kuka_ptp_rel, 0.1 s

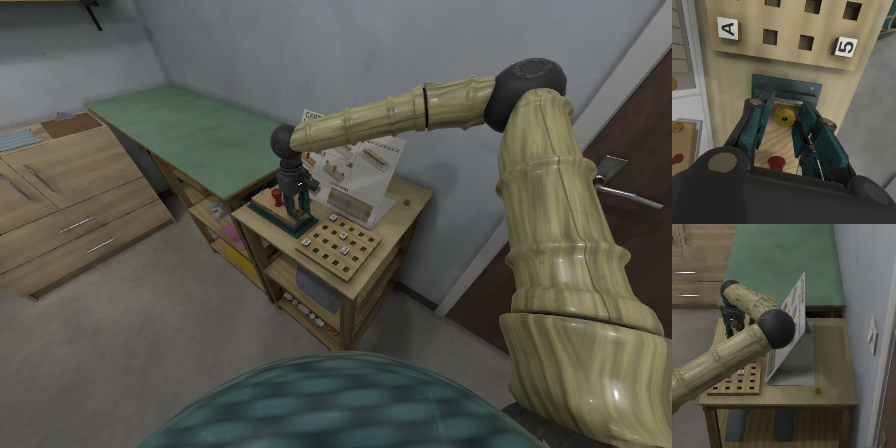R joints 112 20 68 103 -72 -72 -144, 687 70 72, 1 0 -100, -64 77 0, 35. Torso joints 515. Head -5 46. Camera 131 -7 565, 70 -6 -71, -8 -100 0

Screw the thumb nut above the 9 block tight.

PTP_REL {A1 -0.01, A2 -0.01, A3 -0.01, A4 -0.04, A5 0.01, A6 -0.02, A7 -0.12}
GRIP(14.1)
